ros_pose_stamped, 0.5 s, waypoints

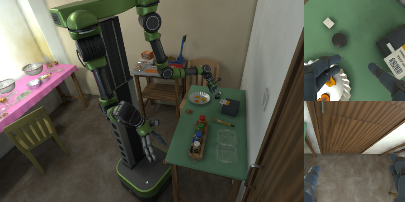R 525 -299 389, 69 -13 -72, 27 -87 41, 126, tips 0 -75 146, 12 74 147, -12 74 147. L 389 594 97, 16 27 -95, 86 -52 0, 52, tips 0 35 146, 12 -34 147, -12 -34 147. Base. Camera 918 -687 1091, -57 56 -61, 76 64 -11
right_pose: {position: {x: 0.5246, y: -0.2988, z: 0.3894}, orientation: {x: 0.903, y: 0.207, z: 0.345, w: 0.149}}
right_gripper: {position: 0.1261}
right_thumb: {thumb_x: 0.0000, thumb_y: -0.0748, thumb_z: 0.1456}
right_index: {index_x: 0.0115, index_y: 0.0737, index_z: 0.1467}
right_middle: {middle_x: -0.0115, middle_y: 0.0737, middle_z: 0.1467}
left_pose: {position: {x: 0.3887, y: 0.5940, z: 0.0967}, orientation: {x: -0.859, y: -0.486, z: -0.140, w: 0.080}}
left_gripper: {position: 0.0516}
left_thumb: {thumb_x: 0.0000, thumb_y: 0.0350, thumb_z: 0.1456}
left_index: {index_x: 0.0115, index_y: -0.0336, index_z: 0.1466}
left_middle: {middle_x: -0.0115, middle_y: -0.0339, middle_z: 0.1468}
base: {forward: 0.0000, left: 0.0000, turn_left: 0.000}

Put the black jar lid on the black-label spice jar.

right_pose: {position: {x: 0.5247, y: -0.2981, z: 0.3895}, orientation: {x: 0.903, y: 0.207, z: 0.345, w: 0.149}}
right_index: {index_x: 0.0115, index_y: 0.0736, index_z: 0.1468}
right_middle: {middle_x: -0.0115, middle_y: 0.0736, middle_z: 0.1468}
left_pose: {position: {x: 0.3777, y: 0.6560, z: 0.0608}, orientation: {x: -0.748, y: -0.646, z: -0.119, w: 0.099}}
left_gripper: {position: 0.0512}
left_thumb: {thumb_x: 0.0000, thumb_y: 0.0345, thumb_z: 0.1456}
left_index: {index_x: 0.0115, index_y: -0.0339, index_z: 0.1466}
left_middle: {middle_x: -0.0115, middle_y: -0.0338, middle_z: 0.1468}
base: {forward: -0.0001, left: 0.0003, turn_left: 0.000}
